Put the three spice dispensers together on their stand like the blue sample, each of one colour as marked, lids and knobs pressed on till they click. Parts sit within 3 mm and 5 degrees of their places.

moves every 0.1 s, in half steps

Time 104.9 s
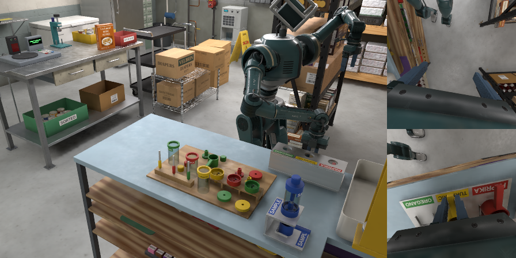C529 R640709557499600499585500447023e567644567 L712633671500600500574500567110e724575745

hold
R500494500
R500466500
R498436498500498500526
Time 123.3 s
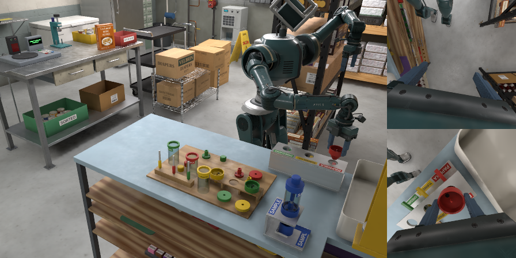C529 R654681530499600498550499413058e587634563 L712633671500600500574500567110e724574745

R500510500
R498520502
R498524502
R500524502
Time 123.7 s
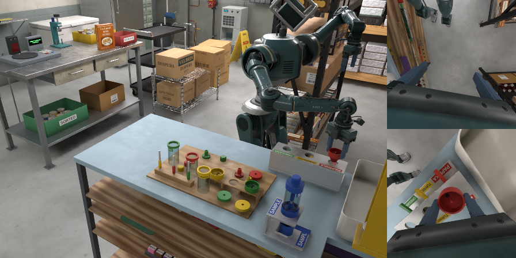C529 R653685530499600498550499413058e587636563 L712633671500600500574500567110e724574745

R500520500
R500518500
R500518500
R500520500
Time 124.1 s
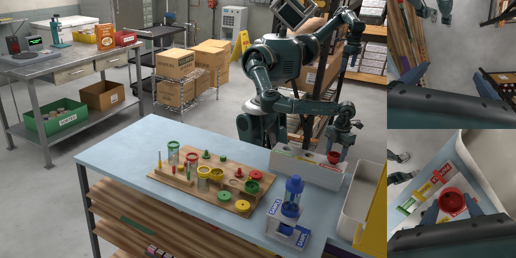C529 R653688530499600498550499413058e587638564 L712633671500600500574500567110e724574745

R500520500
R502522504500500500500
R502514504
hold
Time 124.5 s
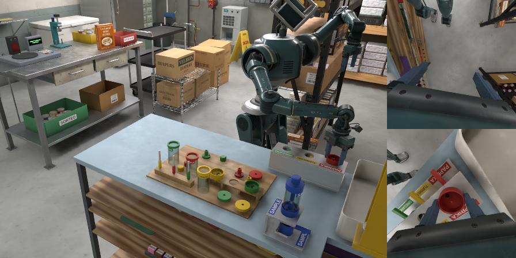C529 R653692530499600497549498413058e586639564 L712633671500600500574500567110e724574745

hold
R502502504502500500512
hold
hold
hold
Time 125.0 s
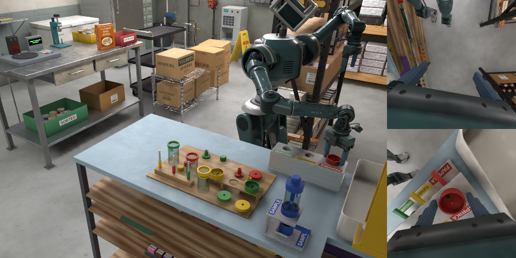C529 R653692530499600498549499413070e587639564 L712633671500600500574500567110e724574745

R498482500
R494450500
R472432498
R434440496
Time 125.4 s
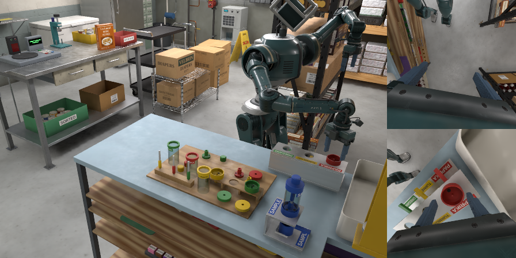C529 R651683530499600498549499413070e584636563 L712633671500600500574500567110e724574745

R403466494500498500500
R389488493e398482508
R387500495500498500500
R387502495502498502500
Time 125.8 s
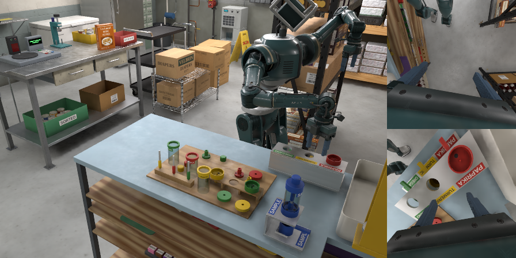C529 R628679529499600497550498414070e563633565 L712633671500600500574500567110e724575745

R387502495502496502500
R387504493
R387506493500498500500
R387508495502498500500
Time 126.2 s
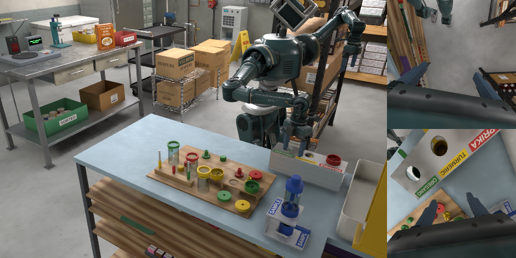C529 R607679528499600498552499415070e544628572 L712633671500600500574500567110e724575745

R387510495502498500500
R387512495
R389516495500498500500
R389518495
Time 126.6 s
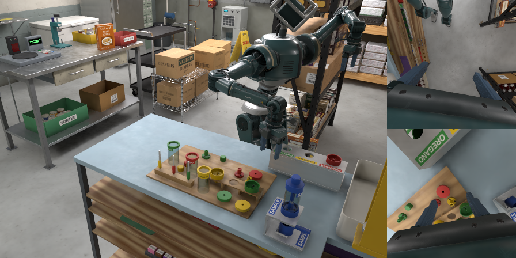C529 R580682526499600498554499416070e529620582 L712633671500600500574500567110e724575745

R389520495502498500500
R389520495
R389522493500498500500
R389522495500496500500
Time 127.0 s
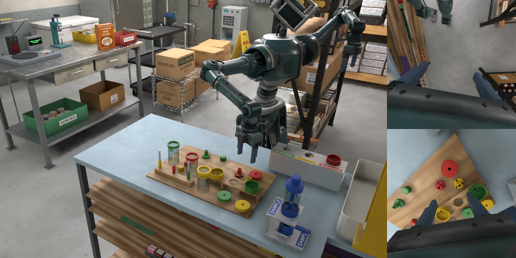C529 R556686525500600498555499416070e522613590 L712633671500600500574500567110e724574745

R389520495e483486523
R391520494e487496517
R410530495500498500500
R440542496
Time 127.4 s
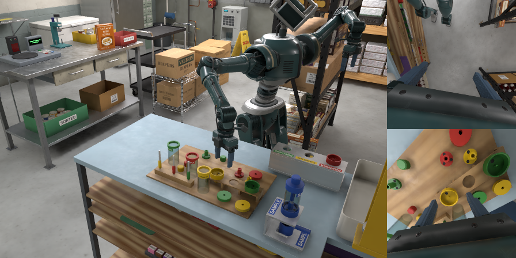C529 R533691524500600498556499417070e519611594 L712633671500600500574500567110e724574745

R468540498
hold
R498504500
hold
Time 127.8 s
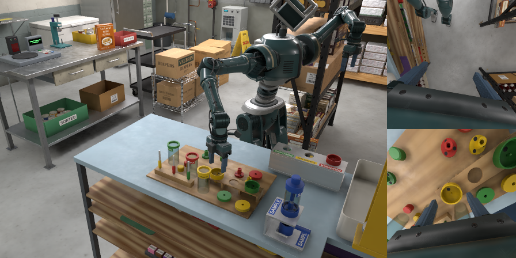C529 R529696524500600498557499418070e520612592 L712633671500600500574500567110e724574745

hold
R502516500
R502532502502500500500
R502540502
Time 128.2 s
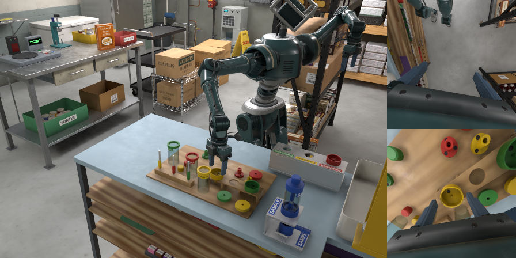C529 R529701524499600499557500418070e521613591 L712633671500600500574500567110e724574745

R500540500
R500530500
R500514500
R500506500
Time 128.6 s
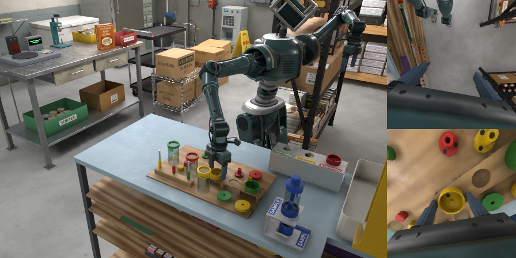C529 R529706524499600499556500417070e522615589 L712633671500600500574500567110e724574745

R500502500
hold
R500498500500500500497
hold
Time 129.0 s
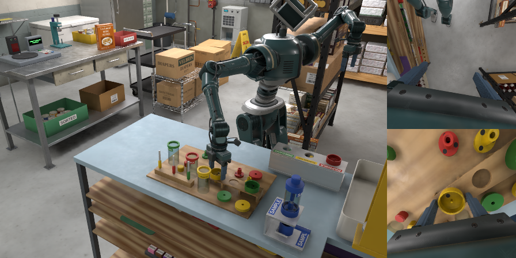C529 R529706524499600499557500418067e522615589 L712633671500600500574500567110e724574745

R500500500500500500497
hold
R500500500500500500497
hold
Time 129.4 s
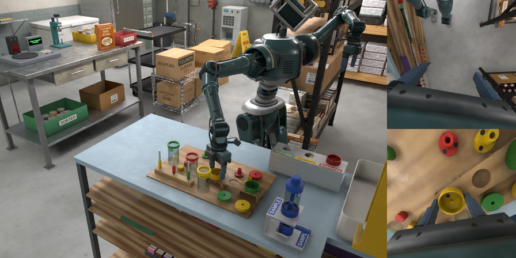C529 R529706524499600499557500418061e522615589 L712633671500600500574500567110e724574745

R500500500500500500497
hold
R500500500500500500497
hold
R500494500500500500497
R500466500500500500497
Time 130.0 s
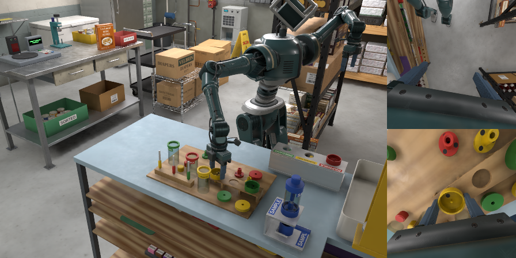C529 R529706524499600499557500418059e522615589 L712633671500600500574500567110e724574745

R504436500500500500497
R528420504500500500497
R555422511
R579440515498500500497
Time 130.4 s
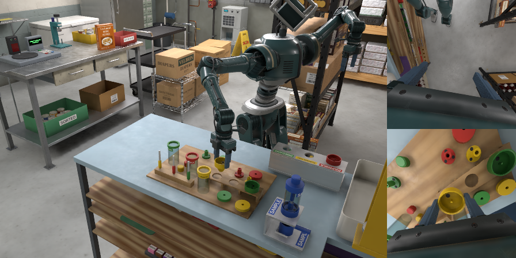C529 R533693524499600499557499418059e519610594 L712633671500600500574500567110e724574745

R595458518
R605470520500500500500
R607474520
R605476520
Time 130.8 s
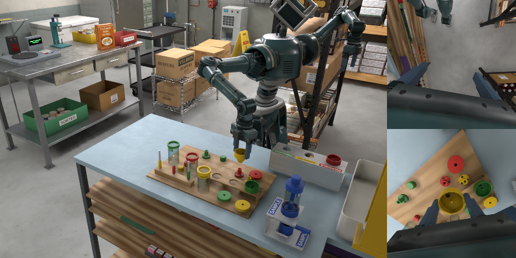C529 R557683529499600498557499418059e520611592 L712633671500600500574500567110e724574745

R605476520500500500500
R605478520
R607480520
R607484520500500500500
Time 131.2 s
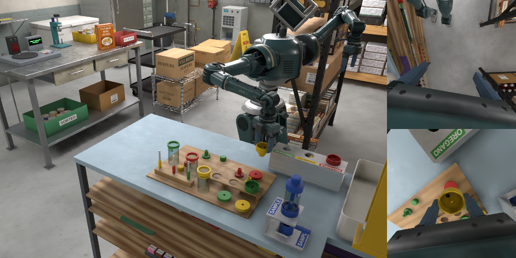C529 R577679533499600498557499418059e526617585 L712633671500600500574500567110e724574745

R607488520
R607492522
R607494522
R609494520498500500500
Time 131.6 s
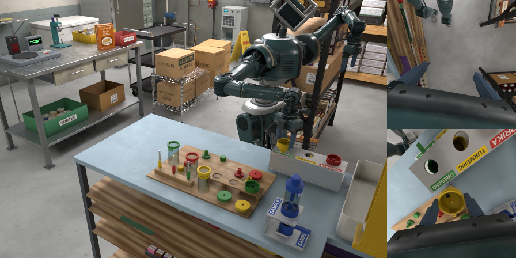C529 R603677538499600499557500418059e539626575 L712633671500600500574500567110e724574745

R609494520e580530457
R607494520
R601498520
R575518516
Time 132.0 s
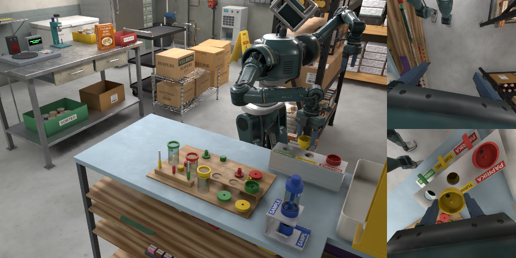C529 R626676542499600498556499417059e557633566 L712633671500600500574500567110e724574745

R543534509
R518526503
hold
hold
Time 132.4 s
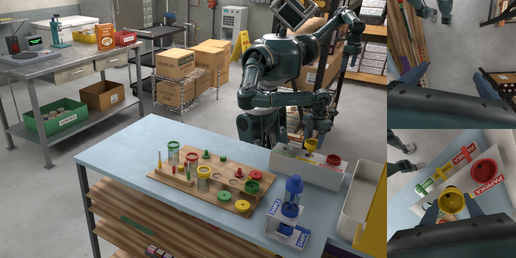C529 R632680544499600498556499417059e562635565 L712633671500600500574500567110e724574745

hold
R500510500500500498500
R500520500
R500524500502500498500
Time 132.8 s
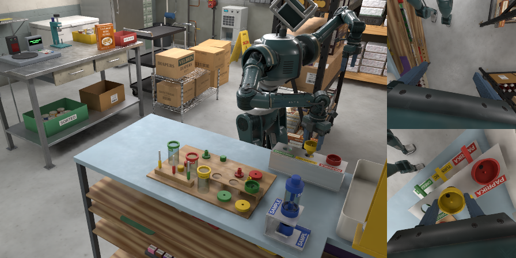C529 R632683544500600498556499417059e562636566 L712633671500600500574500567110e724575745

R500524502
R500522502
R500518500
R500518500
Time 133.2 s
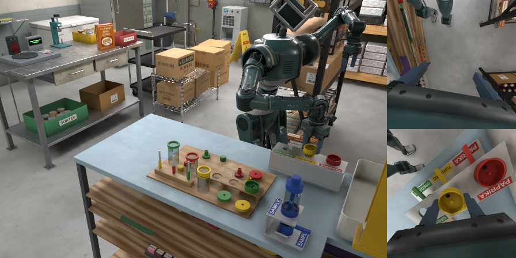C529 R632688544500600499556499417059e561638566 L712633671500600500574500567110e724575745

R500520500
R500520500
R500520500
R500512500
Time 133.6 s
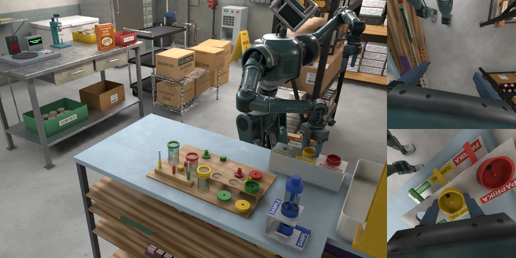C529 R632692544500600499556499417059e561639567 L712633671500600500574500567110e724575745

hold
hold
R500504500500500500512
hold
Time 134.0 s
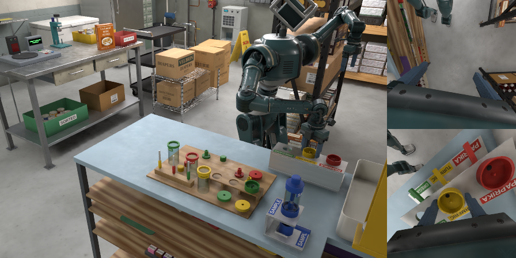C529 R632692544500600499556499417067e561639567 L712633671500600500574500567110e724574745

hold
hold
R498480500
R496452498
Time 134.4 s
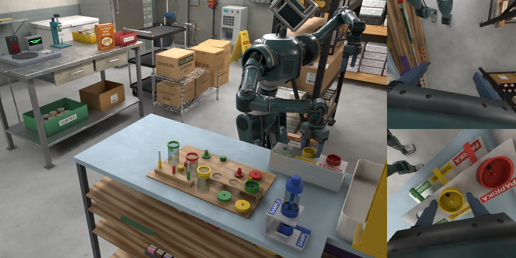C529 R632691544500600499556499417071e561639567 L712633671500600500574500567110e724575745

R477436485
R448444469
R425464454
R413486447
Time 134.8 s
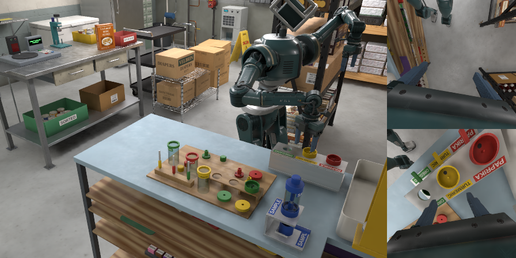C529 R622679538500600499556499417071e554633568 L712633671500600500574500567110e724574745

R409500445
R409506447
R409508445
R409512445
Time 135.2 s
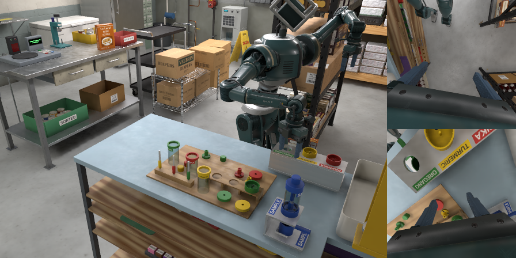C529 R600680524500600499556499417071e543629572 L712633671500600500574500567110e724575745

R411518447
R411524447e479484511
R413526447
R413526447
